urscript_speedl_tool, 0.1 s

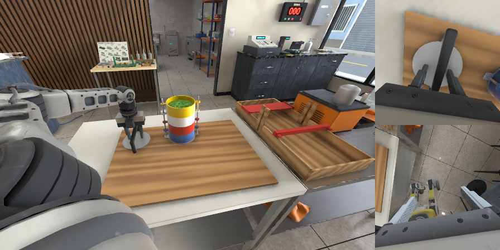R 373 87 -71, 0 100 0, 71 0 -70, 110. L -246 432 526, 0 100 0, 99 0 16, 46. Base. Head 44 35. Camera 473, 0 57 82, 100 0 0

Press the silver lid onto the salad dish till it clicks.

speedl(in_tool([0.000, 0.000, 0.000, 0.00, 0.00, 0.00]), a=5) # right
rq_move(0) # right
speedl(in_tool([0.000, -0.001, 0.023, 0.00, 0.00, 0.00]), a=5) # left
rq_move(148) # left
set_base([0.000, 0.000, 0.00])
set_head([0.00, 0.00])
